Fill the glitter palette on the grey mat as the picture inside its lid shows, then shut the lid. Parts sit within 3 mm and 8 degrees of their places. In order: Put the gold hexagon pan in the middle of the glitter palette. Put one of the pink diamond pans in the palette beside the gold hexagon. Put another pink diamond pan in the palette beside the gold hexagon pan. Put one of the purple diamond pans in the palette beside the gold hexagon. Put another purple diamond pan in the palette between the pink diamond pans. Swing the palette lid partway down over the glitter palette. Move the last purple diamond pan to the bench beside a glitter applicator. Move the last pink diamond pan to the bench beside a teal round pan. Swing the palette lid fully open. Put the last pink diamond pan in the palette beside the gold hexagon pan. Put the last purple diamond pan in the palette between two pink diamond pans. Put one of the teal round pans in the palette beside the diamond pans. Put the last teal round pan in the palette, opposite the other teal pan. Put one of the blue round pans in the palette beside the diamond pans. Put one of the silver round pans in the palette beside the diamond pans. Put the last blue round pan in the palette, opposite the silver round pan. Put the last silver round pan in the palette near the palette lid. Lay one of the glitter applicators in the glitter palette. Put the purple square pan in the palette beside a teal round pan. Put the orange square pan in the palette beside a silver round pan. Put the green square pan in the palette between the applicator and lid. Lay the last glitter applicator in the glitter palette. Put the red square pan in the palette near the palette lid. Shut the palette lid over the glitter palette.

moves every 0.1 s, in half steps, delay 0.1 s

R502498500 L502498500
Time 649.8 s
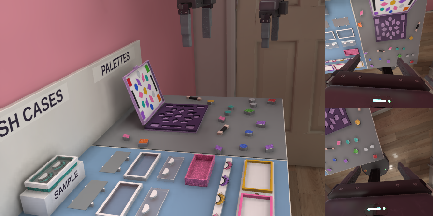C520 R579554517500600500549500587110e668516508 L519539464500600500548500587110e529441397

B501503502
B504511506
B509522511
R497500494 B513533516
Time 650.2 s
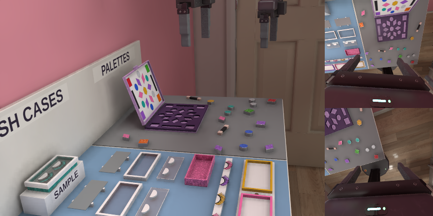C520 R577553515500600500547500588110e666516507 L517538461500600500547500588110e528441395

B516541521
B518548525
L501500496 B519553528
B520555529
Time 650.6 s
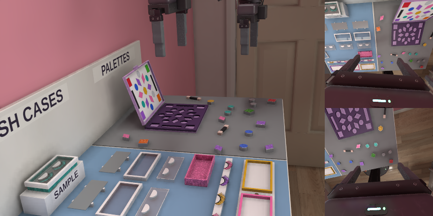C520 R556554496500600500541500591110e648516496 L500539438500600500541500591110e518441376

B520555529
B519553527
B517548525
B515541522
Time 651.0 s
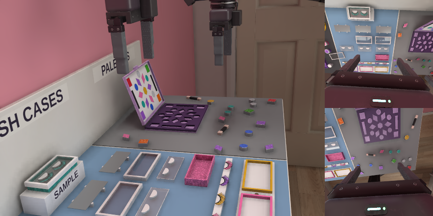C520 R534553471500600500533500594110e625516479 L483539408500600500533500594110e506441348

B513533518
B509524512
B505513507
hold
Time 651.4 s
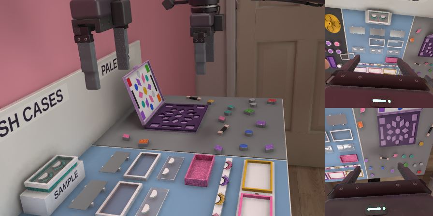C520 R522554456500600500529499596110e612516467 L474539391500600500529499596110e499440330

hold
hold
hold
hold
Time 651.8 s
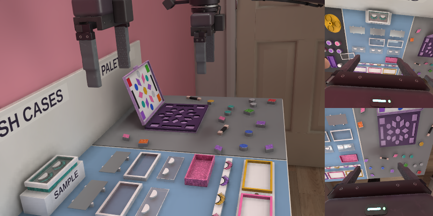C520 R523553457500600500529500596110e611516467 L475539392500600500529500596110e499440329

hold
hold
hold
hold
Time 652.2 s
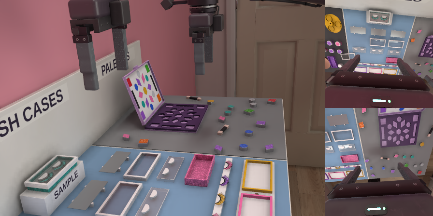C520 R522553456500600500529500596110e610516467 L474539391500600500528500596110e499441328

hold
R502502502 L502502502
R502516500e494518499 L502516500e499518504
R502532500e494536499 L502532500e498534502
